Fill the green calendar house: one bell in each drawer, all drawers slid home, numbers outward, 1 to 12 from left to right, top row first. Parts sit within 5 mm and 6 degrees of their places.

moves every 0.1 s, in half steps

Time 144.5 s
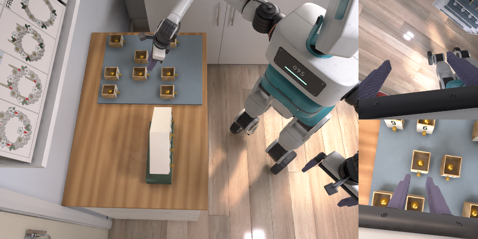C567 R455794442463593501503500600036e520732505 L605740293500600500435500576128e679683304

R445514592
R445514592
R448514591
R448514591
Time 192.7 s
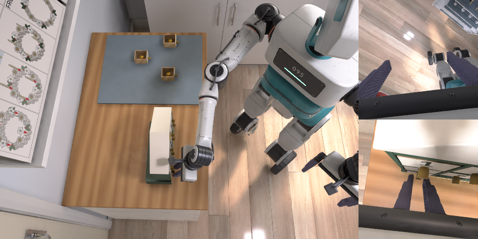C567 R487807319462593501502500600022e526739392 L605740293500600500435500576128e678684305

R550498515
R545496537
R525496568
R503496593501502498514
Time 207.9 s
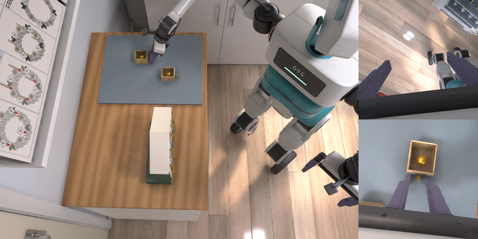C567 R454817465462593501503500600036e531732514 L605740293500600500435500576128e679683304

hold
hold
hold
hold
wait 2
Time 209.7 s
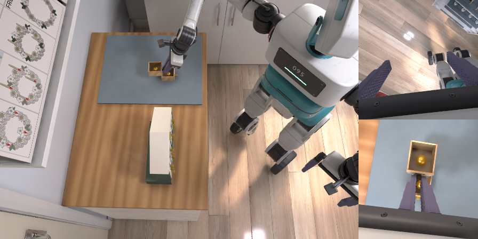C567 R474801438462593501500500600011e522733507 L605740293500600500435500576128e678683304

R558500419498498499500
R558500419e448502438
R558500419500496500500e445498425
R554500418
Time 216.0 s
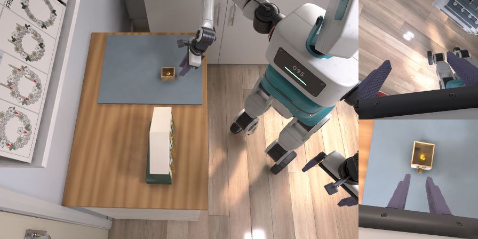C567 R493804439462593500502501600036e529732513 L605740293500600500435500576128e679683304

hold
hold
R494516498
R488532498
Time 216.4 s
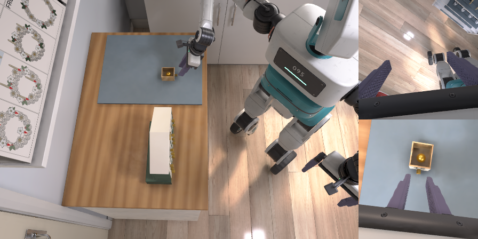C567 R492806440462593501502500600036e529732512 L605740293500600500435500576128e679683304

R485538502
R485538502500502500500
R487536500
R488528498
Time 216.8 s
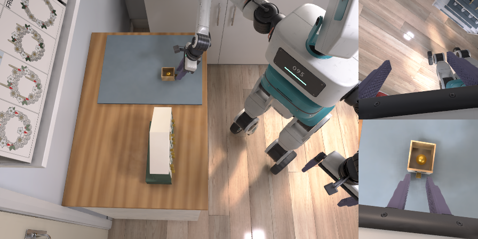C567 R489814440462593501503500600036e526733510 L605740293500600500435500576128e679683304

R494516500
hold
hold
R500498500500500500464
hold
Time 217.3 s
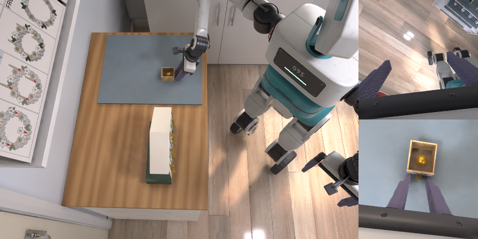C567 R488817440462593501503500600036e525733510 L605740293500600500435500576128e679683304

hold
hold
hold
hold
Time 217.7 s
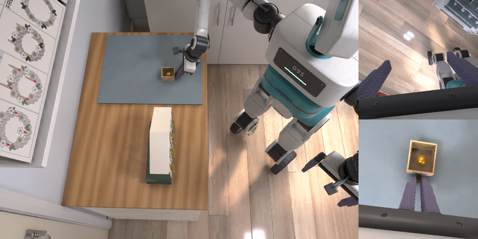C567 R488817440462593501503500600011e525733510 L605740293500600500435500576128e679683304

hold
hold
R500482500
R501460498
R502440492
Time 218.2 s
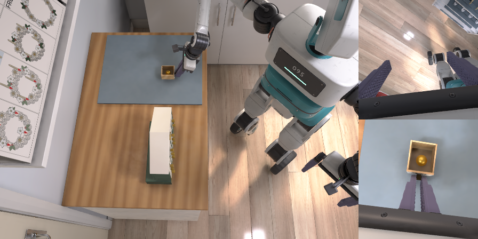C567 R488811439462593501503500600011e526733511 L605740293500600500435500576128e678683304

R506432481
R513450456500498500500
R521476431
R526494414502496501500e426510421
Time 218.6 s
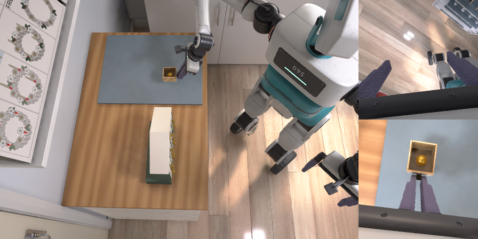C567 R492802428462593501502500600011e520734505 L605740293500600500435500576128e678683304

R528504406e424506406
R529506404500496500500e433506396
R531506405498496499500
R531506405498496499500
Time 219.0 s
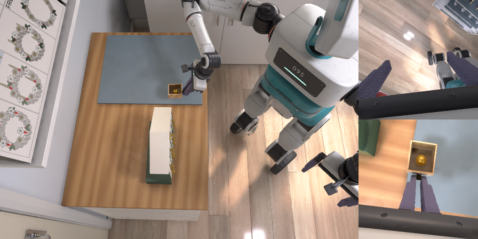C567 R497803410462593500500499600011e505735482 L605740293500600500435500576128e678684304

R531508405498496499500
R531508405498496499500
R530506407500496500500
R531506405500496500500
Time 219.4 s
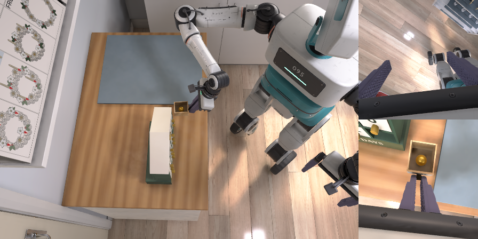C567 R505805386463593500497499600011e499738457 L605740293500600500435500576128e678683304

R530506407498496501500
R520506412498496501500
R507506421498496499500
R491504447498496499500
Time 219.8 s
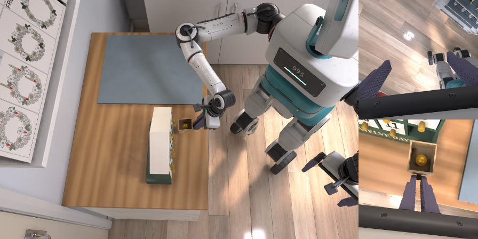C567 R508806368463593499494499600011e500740437 L605740292500600500435500576128e678683304

R478500475
R483498493
R494498498
hold
R500500500
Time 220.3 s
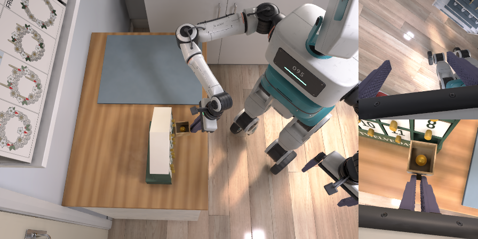C567 R506806366462593497494500600011e500740436 L605740293500600500435500576128e678683304

R498500501
R493500502
R486500504
R484500506
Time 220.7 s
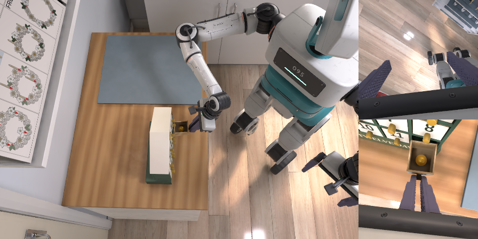C567 R503806366462593498494500600011e500740437 L605740293500600500435500576128e678684304

R484500506500502500500
R482500499502506501500
R479500494502510501500
R471500491499510502500
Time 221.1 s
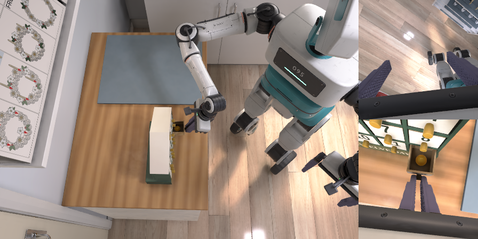C567 R499806366462593500499499600011e500739437 L605740293500600500435500576128e678684304

R460500494498510501500
R455500497
R454500499
R465500500
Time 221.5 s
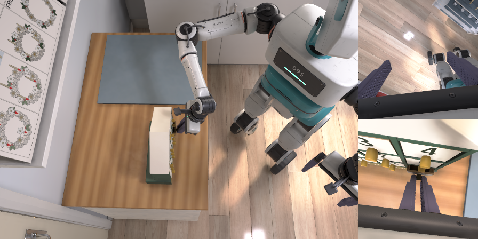C567 R491806365462593501502500600011e500739438 L605740293500600500435500576128e678684304

R477500501500500500512
R487500500
hold
hold
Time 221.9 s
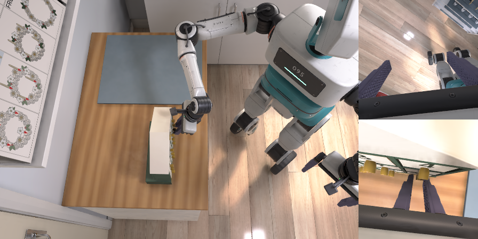C567 R487806365462593501502500600023e500739439 L605740293500600500435500576128e679684304

hold
hold
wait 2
R516500501
R535498500
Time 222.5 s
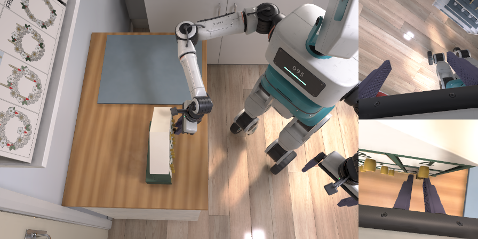C567 R489806365462593501502500600023e500739438 L605740293500600500435500576128e678684304

R555490498
R568476497
R565452499
R556432500502500501540e503460478
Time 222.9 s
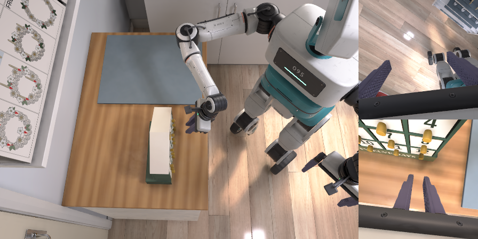C567 R500802365462592501502500600023e500737435 L605740293500600500435500576128e678683304

R549426498502500501540e505440476
R542430498501500498540e508428480
R532448499501500498540e507436490
R520468502501502498540e509452492
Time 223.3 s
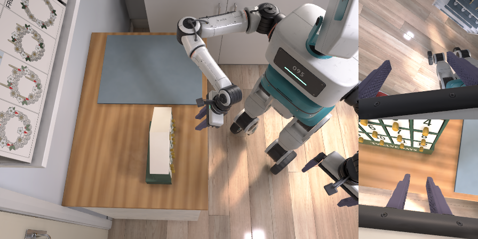C567 R511786365462592501502500600048e502723431 L605741293500600500435500576128e678684304

R511484499500502500540
R502496499500500500527
hold
hold
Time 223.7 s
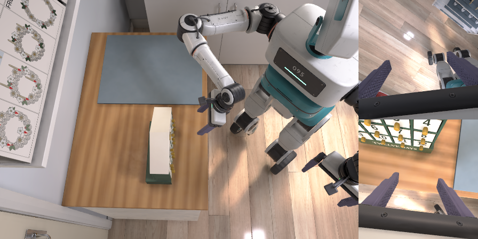C567 R512784365462592501503500600088e503720430 L605740293500600500435500576128e678683304

hold
hold
hold
hold
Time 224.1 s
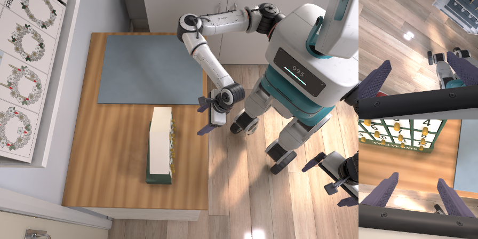C567 R512784365462592501503500600090e502720430 L605740293500600500435500576128e679683304

hold
hold
hold
hold
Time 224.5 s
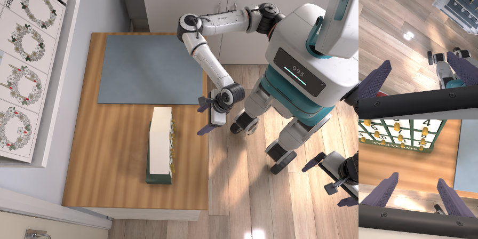C567 R512784365462592501503500600090e502720430 L605740293500600500435500576128e679683304

done
